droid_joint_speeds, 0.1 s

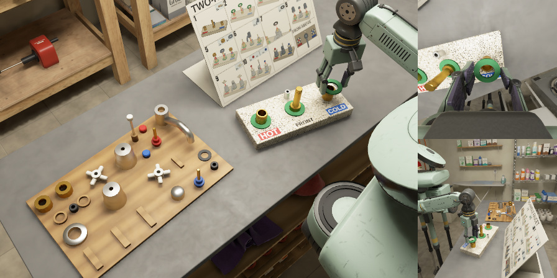R joints 113 109 -73 102 112 -103 32, 470 -391 97, -1 0 -100, -61 -79 0, 53. Torso joints 580. Base. Camera 172 435 943, 40 -44 -80, -75 -66 -1

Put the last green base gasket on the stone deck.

[-0.01, 0.00, 0.00, -0.01, 0.00, 0.00, 0.00, 0.60, -0.002, 0.000, 0.000, 0.00]
